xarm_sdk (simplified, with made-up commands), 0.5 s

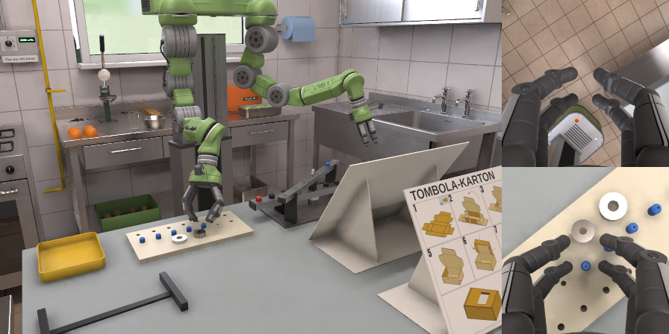R 507 -411 55, 32 -39 -87, -76 -65 1, 33, tips 18 -25 147, 18 25 147, -18 24 146, -18 -25 146. L 500 408 139, 24 24 -94, 71 -70 1, 17, tips 18 16 146, 18 -17 147, -18 -16 147, -18 17 147. Base. Camera 1433 -992 554, -73 61 -31, 64 77 -1
right.set_servo_cartesian([507.2, -411.1, 54.9, 179.5, -29.9, -49.5])
right.set_gripper_position(225)
right.move_thumb(18.2, -24.7, 146.8)
right.move_index(18.4, 24.7, 146.8)
right.move_middle(-18.4, 24.1, 146.5)
right.move_ring(-18.4, -24.8, 146.4)
left.set_servo_cartesian([499.5, 407.7, 138.9, 179.6, -20.0, 45.4])
left.set_gripper_position(117)
left.move_thumb(18.4, 16.3, 146.3)
left.move_index(18.4, -17.0, 146.7)
left.move_middle(-18.4, -16.5, 146.6)
left.move_ring(-18.4, 17.0, 147.0)
base.move(0.0, 0.0, 0.0)

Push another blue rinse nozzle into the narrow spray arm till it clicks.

right.set_servo_cartesian([506.7, -409.9, 40.0, 179.5, -29.9, -49.6])
right.set_gripper_position(93)
right.move_thumb(18.2, -14.7, 146.7)
right.move_index(18.4, 14.1, 146.8)
right.move_middle(-18.4, 15.0, 146.5)
right.move_ring(-18.4, -15.7, 146.4)
left.set_servo_cartesian([499.4, 407.7, 138.9, 179.6, -20.0, 45.4])
left.set_gripper_position(114)
left.move_thumb(18.4, 16.1, 146.3)
left.move_index(18.4, -17.1, 146.7)
left.move_middle(-18.4, -17.0, 146.8)
left.move_ring(-18.4, 16.7, 146.9)
base.move(0.1, 0.1, 0.0)
